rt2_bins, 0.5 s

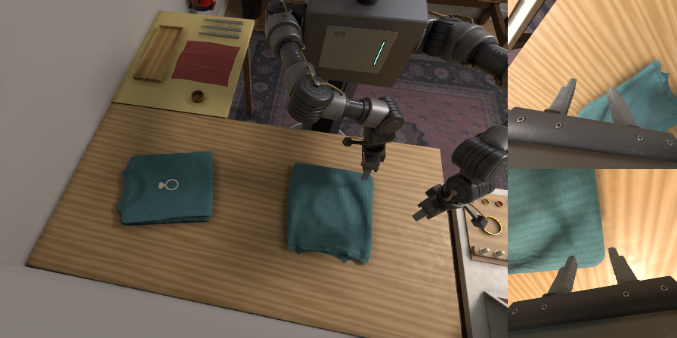R 421 121 67, 11 10 -99, -99 -2 -11, 52. L 595 272 173, 0 0 -100, 57 -82 0, 52. Base. Camera 960 -161 1016, -44 -11 -89, -19 98 -3

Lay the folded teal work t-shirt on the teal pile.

0 126 129 127 128 128 126 135 127 130 128 128 129 130 136 128 128 128
